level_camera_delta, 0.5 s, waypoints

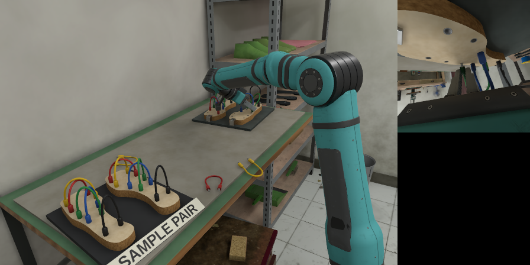R 210 424 1229, 73 64 24, -31 0 95, 11. Camera 490, -2 39 92, 100 6 0

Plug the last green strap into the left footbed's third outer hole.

R489499497500500500498
